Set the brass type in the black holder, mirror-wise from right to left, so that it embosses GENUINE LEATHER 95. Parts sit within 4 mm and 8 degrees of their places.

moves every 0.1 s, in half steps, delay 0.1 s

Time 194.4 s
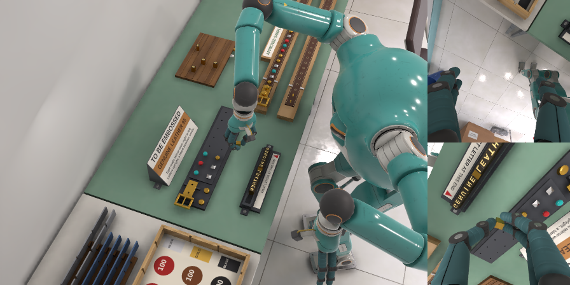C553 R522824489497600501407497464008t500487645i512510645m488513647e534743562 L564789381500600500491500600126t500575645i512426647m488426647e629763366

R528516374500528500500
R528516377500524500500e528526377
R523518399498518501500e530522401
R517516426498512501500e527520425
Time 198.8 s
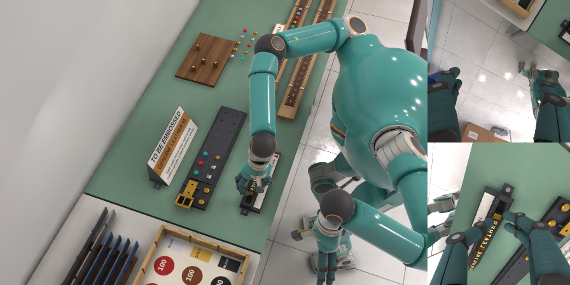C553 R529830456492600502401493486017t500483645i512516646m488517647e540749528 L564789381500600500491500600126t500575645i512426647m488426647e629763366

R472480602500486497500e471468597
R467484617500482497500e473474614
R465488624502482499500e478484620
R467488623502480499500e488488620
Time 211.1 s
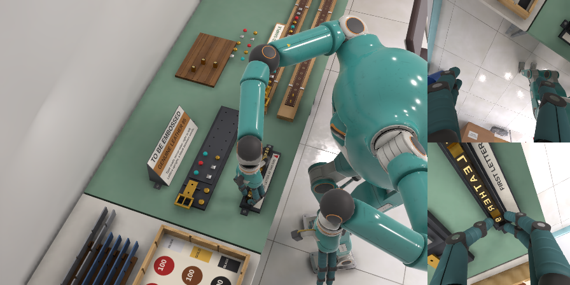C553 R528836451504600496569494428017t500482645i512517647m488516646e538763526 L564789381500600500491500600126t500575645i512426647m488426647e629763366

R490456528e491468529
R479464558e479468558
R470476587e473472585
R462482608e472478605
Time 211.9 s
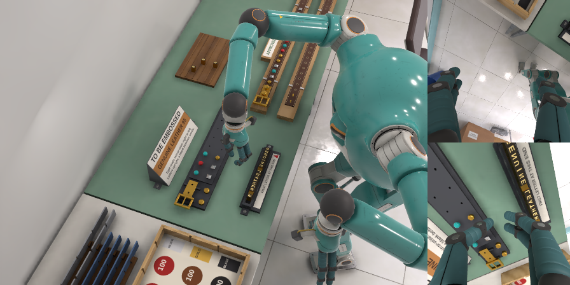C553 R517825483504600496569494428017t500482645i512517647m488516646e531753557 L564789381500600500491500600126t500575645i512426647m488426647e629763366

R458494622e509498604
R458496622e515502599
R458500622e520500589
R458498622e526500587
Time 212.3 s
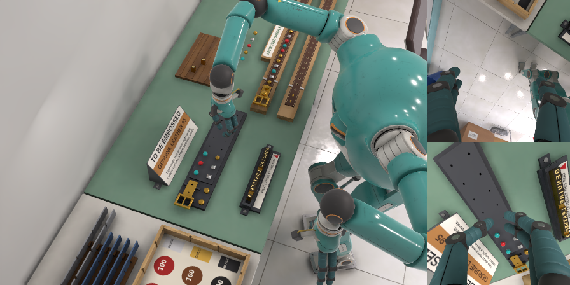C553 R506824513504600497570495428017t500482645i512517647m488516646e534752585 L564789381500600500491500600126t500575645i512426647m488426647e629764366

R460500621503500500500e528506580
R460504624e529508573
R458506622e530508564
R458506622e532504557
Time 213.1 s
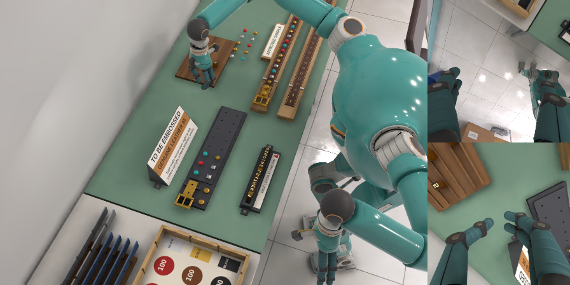C553 R488826567504600498570495428017t500482645i512517647m488516646e547757612 L564789381500600500491500600126t500575645i512426647m488426647e629764366

R463514607
R471516585
R481518560503500500500
R489518533
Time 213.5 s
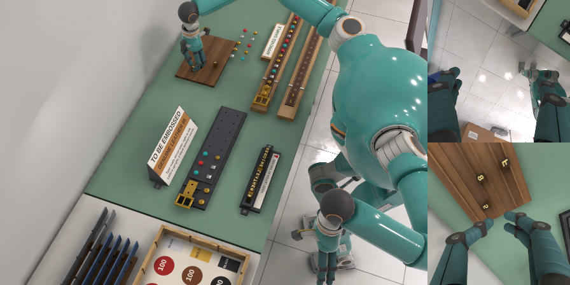C553 R482828587504600497570495428017t500482645i512517647m488516646e548759615 L564789381500600500491500600126t500575645i512426647m488426647e629763366

R496516514
R498512504
R498506501
R499502498
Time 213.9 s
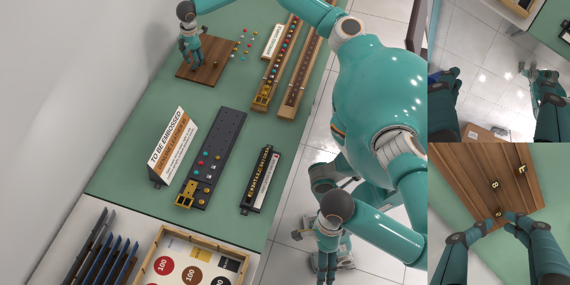C553 R480832592504600499570496428017t500482645i512517647m488516646e548761615 L564789381500600500491500600126t500575645i512426647m488426647e629763366

hold
hold
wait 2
R503506500
R504514502
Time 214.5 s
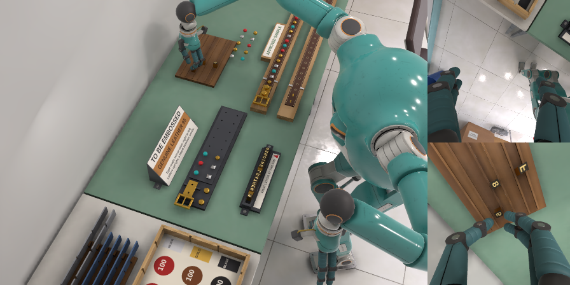C553 R480832591504600499570496428017t500482645i512517647m488516646e548761615 L564789381500600500491500600126t500575645i512426647m488426647e629763366

R504518502
R500520500
R500518500
R500514500
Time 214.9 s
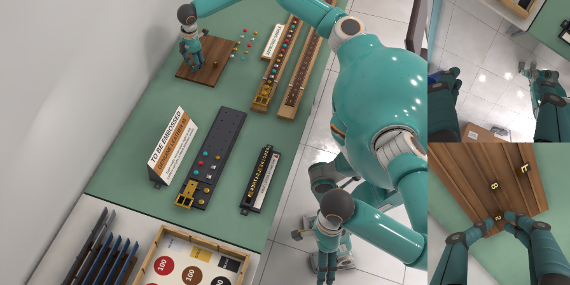C553 R481836592504600499570496428017t500482645i512517647m488516646e548763615 L564789381500600500491500600126t500575645i512426647m488426647e629763366

hold
hold
hold
Rt500505500i500495500m500496500
hold
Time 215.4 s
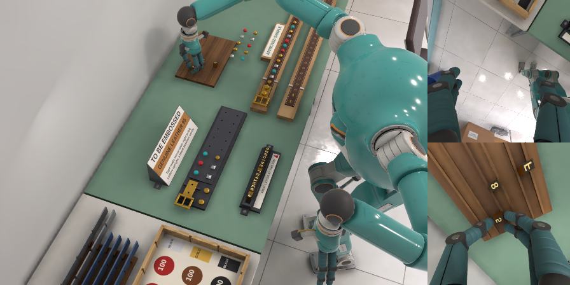C553 R481837592504600499570496428017t500482645i512517647m488516646e547763615 L564789381500600500491500600126t500575645i512426647m488426647e629763366

Rt500501500i500499500m500499500
Rt500503499i500497499m500497499
hold
Rt500504499i500496499
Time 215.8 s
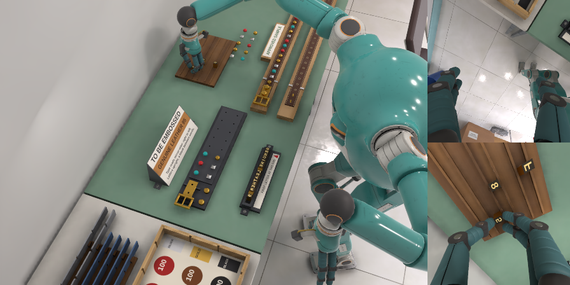C553 R481837592504600499570496428011t500486645i512514647m488513646e547763615 L564789381500600500491500600126t500575645i512426647m488426647e629763366

hold
hold
Rm500499500
R497500500
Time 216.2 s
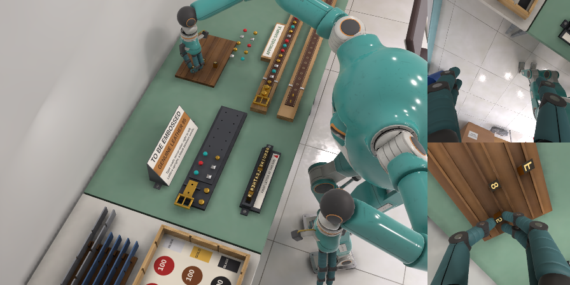C553 R481837592504600499570496428009t500487645i512514647m488511646e547763615 L564789381500600500491500600126t500575645i512426647m488426647e629763366

hold
hold
R500496500
R500488500
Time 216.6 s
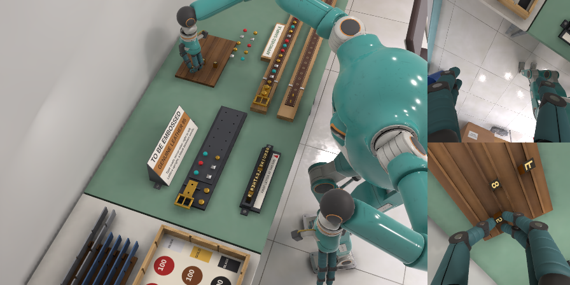C553 R480837592504600499570496428008t500487645i512514647m488511646e547763615 L564789381500600500491500600126t500575645i512426647m488426647e629763366

R500472500
R500456500
R505448485e506470498
R513450457
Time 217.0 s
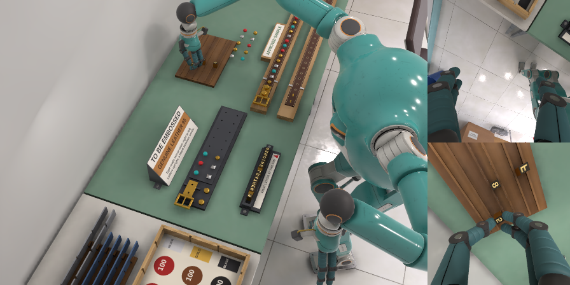C553 R480832591504600499570496428008t500487645i512514647m488511646e548761615 L564789381500600500491500600126t500575645i512426647m488426647e629763366

R522460425
R532476400
R535486389
R536490383e481486469
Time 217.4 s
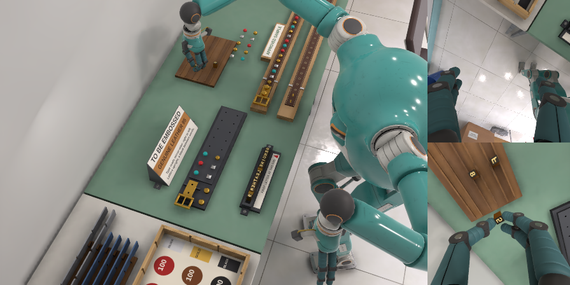C553 R486823574504600499570496428008t500487645i512514647m488511646e547755612 L564789381500600500491500600126t500575645i512426647m488426647e629763366

R536492383e476486460
R536494383499502498500e474488456
R536496383e472492450
R536496383e471492443
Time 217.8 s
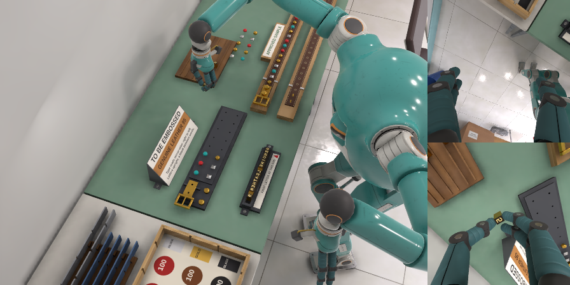C553 R494821548504600499569496428008t500487645i512514647m488511646e541753602 L564789381500600500491500600126t500575645i512426647m488426647e629763366

R536498383e472490434
R536498383e473492430
R536500383498502501500e474494422
R537502385e477498419
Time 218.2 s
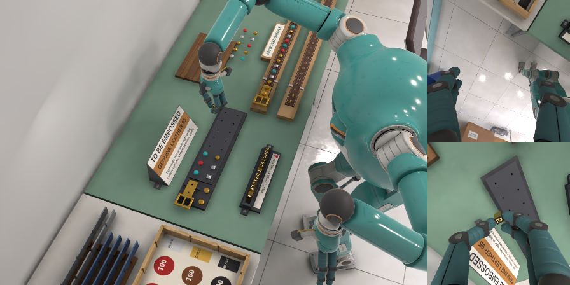C553 R502821522504600499569496427008t500487645i512514647m488511646e534751586 L564789381500600500491500600126t500575645i512426647m488426647e629763366

R537504385e479502409
R536504383e485500404
R537506385e489506400
R537508385499502498500e496508399
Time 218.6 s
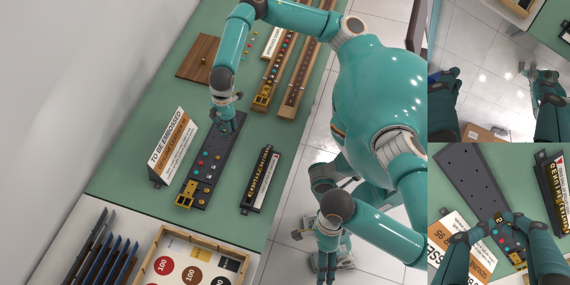C553 R510822497504600499568497427008t500487645i512514647m488511646e531751565 L564789381500600500491500600126t500575645i512426647m488426647e629763366

R537512385e504510395
R537510385
R538514386
R536512386
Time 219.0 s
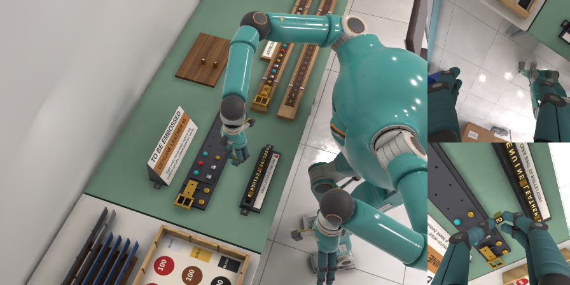C553 R517824475505600499567496426008t500487645i512514647m488511646e532754547 L564789381500600500491500600126t500575645i512426647m488426647e629763366

R532514397e534520396
R528516417e535516419
R519518443498502501500
R509520468
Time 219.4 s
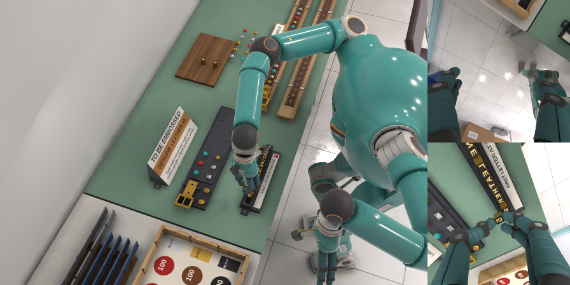C553 R525828451504600499568496426008t500487645i512514647m488511646e540759523 L564789381500600500491500600126t500575645i512426647m488426647e629763366

R504518486
R502512496i500495498
R500506500
hold
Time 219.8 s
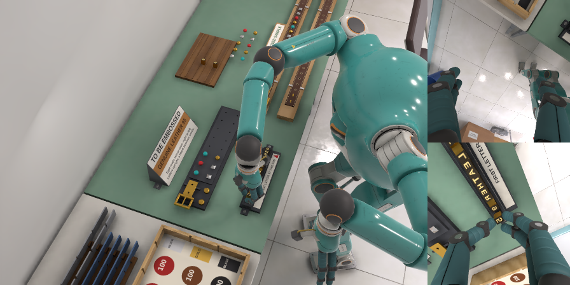C553 R526831448504600498567496426008t500487645i512513647m488511646e541762521 L564789381500600500491500600126t500575645i512426647m488426647e629763366

hold
hold
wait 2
R500508500
R498518501
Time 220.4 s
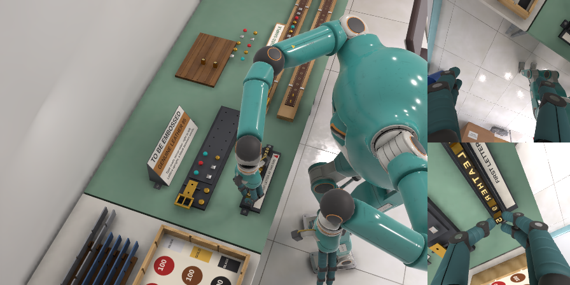C553 R526832448504600498567496426008t500487645i512513647m488511646e541762521 L564789381500600500491500600126t500575645i512426647m488426647e629763366

R498520501503498500500
R500514500
R502512499500500500500
R500512500
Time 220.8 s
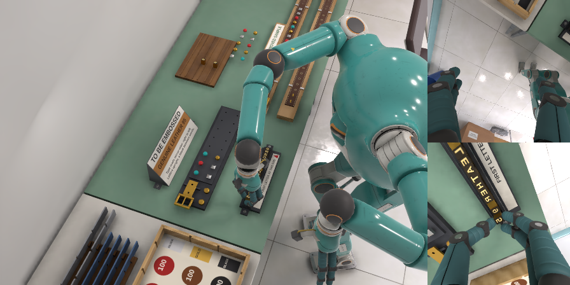C553 R526835448504600499568497426008t500487645i512513647m488511646e541764520 L564789381500600500491500600126t500575645i512426647m488426647e629763366

R498512501
R500512500
R500508500
hold
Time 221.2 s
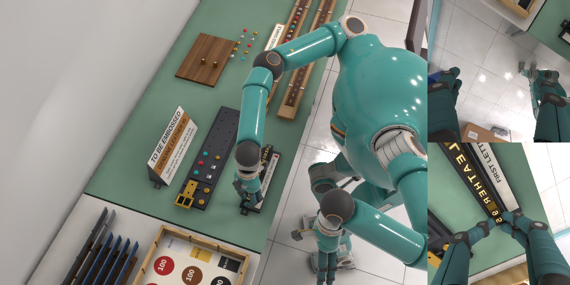C553 R526838448504600499568497426008t500487645i512513647m488511646e541766520 L564789381500600500491500600126t500575645i512426647m488426647e629763366

hold
R500500500t500502499i500497499
Rt500501500i500499500
Rt500499500i500501500m500501500
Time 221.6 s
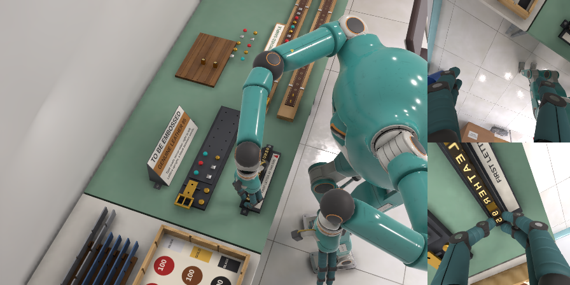C553 R526838448504600499567497426008t500487645i512513647m488511646e541766520 L564789381500600500491500600126t500575645i512426647m488426647e629763366

R502500499t500498500i500502500m500503500
Rt500496500i500503500m500504500
hold
hold
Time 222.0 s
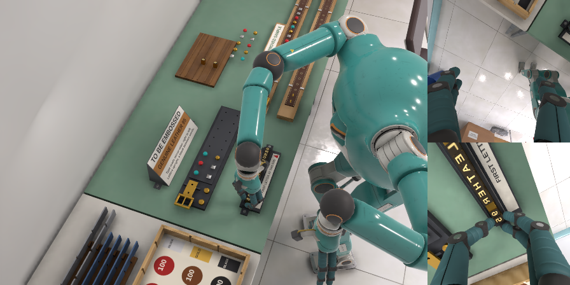C553 R526838448504600499567497426015t500483645i512516647m488514646e541766520 L564789381500600500491500600126t500575645i512426647m488426647e629763366

Rm500502501
Rm500502501
Rm500502501
hold
R503492500m500501500
R503482500
R500468500
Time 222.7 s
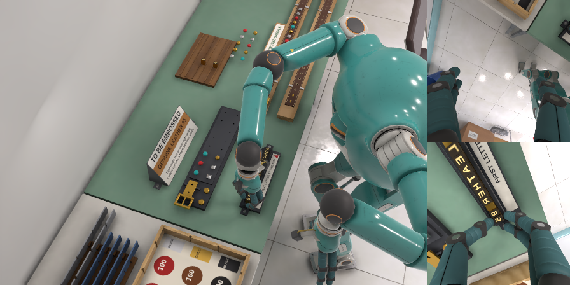C553 R526836448504600499568497426017t500482646i512517647m488516647e541765520 L564789381500600500491500600126t500575645i512426647m488426647e629763366

R500456500e504470505
R500448500
R500446500
R500446500
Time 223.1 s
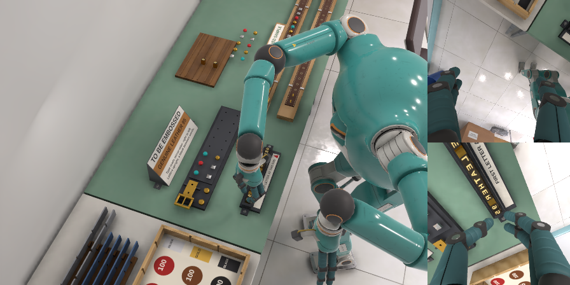C553 R526825448504600499567497426017t500482646i512517647m488517646e542758521 L564789381500600500491500600126t500575645i512426647m488426647e629763366

R500448500
R501458502
R500470500
R500484500
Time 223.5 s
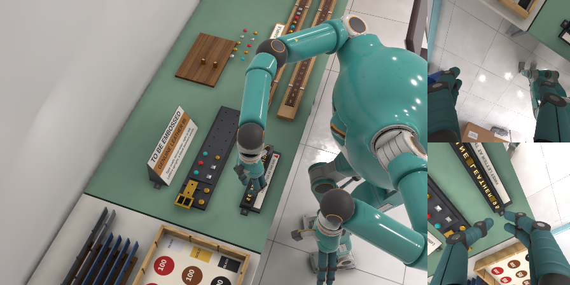C553 R526816448504600499567497426017t500482645i512517647m488517646e542754521 L564789381500600500491500600126t500575645i512426647m488426647e629763366

hold
hold
hold
hold
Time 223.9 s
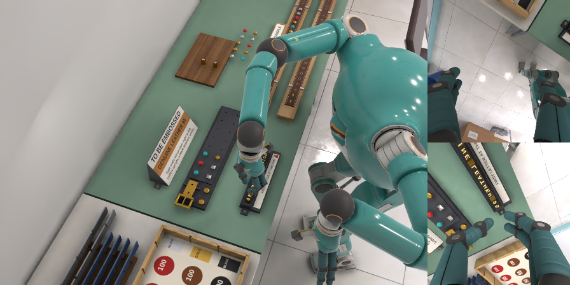C553 R526815448504600499567497426017t500482645i512517647m488517646e542754521 L564789381500600500491500600126t500575645i512426647m488426647e629763366

hold
hold
hold
hold
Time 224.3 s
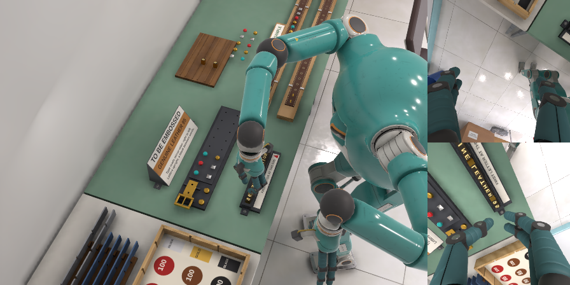C553 R526815448504600499567497426017t500482645i512517647m488517646e542754521 L564789381500600500491500600126t500575645i512426647m488426647e629763366

done
